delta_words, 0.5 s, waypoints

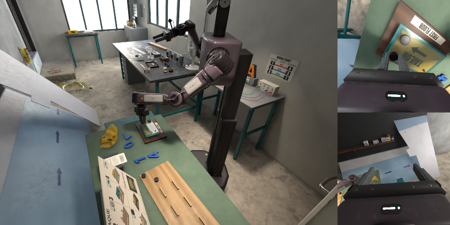R -96 290 1405, -93 29 -21, -22 2 98, 110. L -185 807 1048, 0 100 0, 78 -1 -63, 25. Base. Camera 878, 1 57 82, 100 -2 0

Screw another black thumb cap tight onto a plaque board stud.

R right 0 L right 0 cw 29 close 11 B500500500
